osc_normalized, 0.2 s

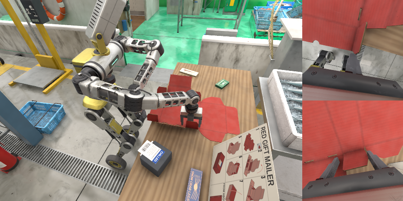R 599 -126 47, 8 0 -100, 100 2 8, 86. L 316 -129 41, 17 1 -98, 1 -100 0, 0. Base. Camera 589 -733 811, -25 67 -70, 96 29 -6

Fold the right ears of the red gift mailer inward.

[-0.048, 0.000, 0.033, 0.000, 0.000, 0.000, -0.56, 0.046, -0.001, 0.035, 0.003, -0.058, 0.000, 1.00, 0.000, 0.000, 0.000]
